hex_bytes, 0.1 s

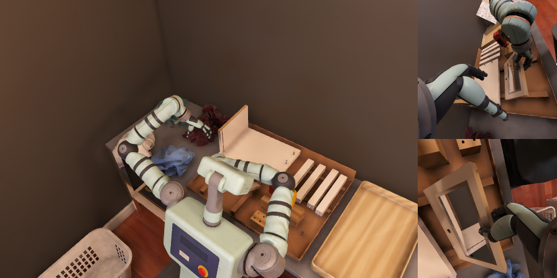R -36 1241 1017, 17 62 76, -22 78 -59, 10, tips 15 35 102, 18 59 104, 4 56 104. L -146 1049 1121, -1 100 0, -99 -1 10, 81, tips 13 11 103, 18 -89 104, 4 -90 105. Base. Camera 1373, -6 69 72, 100 9 0

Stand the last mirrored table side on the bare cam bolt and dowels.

7FC7AC7D472B7CD858FFF800800800800800800800800800800800800800800800000800800800800800800800800800800800800
